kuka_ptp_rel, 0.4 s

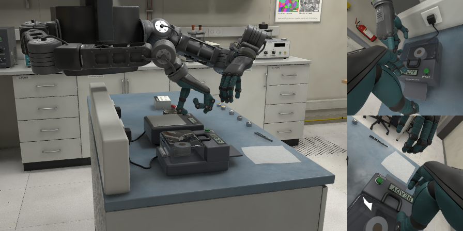R joints 84 6 -85 72 91 -56 -15, 551 155 167, 1 -1 -100, 22 98 0, 33, tips 15 14 109, 15 80 110, 6 44 74, -10 40 66. L joints 35 59 -19 103 93 -84 -39, 508 316 200, 2 -2 -100, -41 91 -2, 69, tips 15 -5 125, 21 -89 126, 4 -89 126, -12 -89 122. Torso joints 412. Base. Camera 1574 -416 494, -87 42 -27, 43 90 0

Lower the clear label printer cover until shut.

R: PTP_REL {A1 1.62, A2 2.46, A3 1.72, A4 3.02, A5 0.75, A6 -2.37, A7 0.97}
R: GRIP(33.7)
L: GRIP(69.0)
